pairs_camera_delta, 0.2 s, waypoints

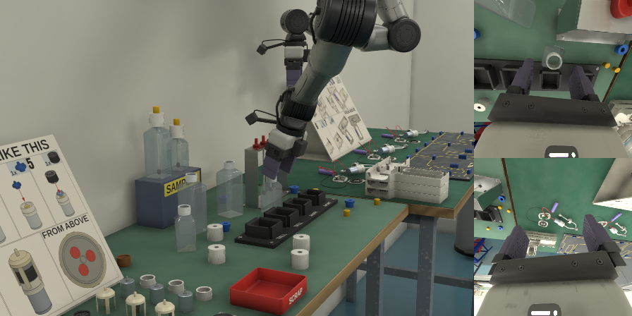R 170 -227 1946, 2 98 21, 15 -21 96, 94. L 98 26 1588, -26 88 40, 57 -19 80, 62. Base. Camera 479, -2 -98 -21

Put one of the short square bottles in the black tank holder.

R: position x=+0 y=+0 z=+0 | L: position x=-11 y=+34 z=+16 rotation rx=+0.0 ry=-0.4 rz=-0.1 | base forward=+0 left=+0 turn_left=+0.0
